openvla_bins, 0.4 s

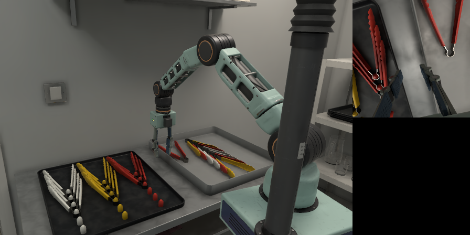R -61 148 1218, -3 95 31, 84 -14 52, 50. Base. Camera 614, 3 -95 -31

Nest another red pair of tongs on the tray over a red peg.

128 128 128 128 128 128 92 134 98 128
